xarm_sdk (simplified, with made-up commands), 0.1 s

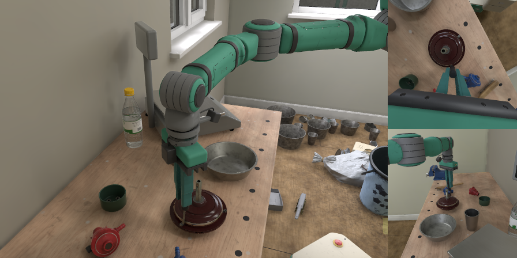R 26 756 132, 1 0 -100, -100 1 -1, 17. Camera -462 1008 637, 75 -43 -50, -49 -87 1
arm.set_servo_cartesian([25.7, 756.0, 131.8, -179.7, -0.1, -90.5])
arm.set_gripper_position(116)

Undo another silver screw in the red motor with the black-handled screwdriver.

arm.set_servo_cartesian([17.5, 756.8, 132.6, -179.8, -0.1, -116.8])
arm.set_gripper_position(54)
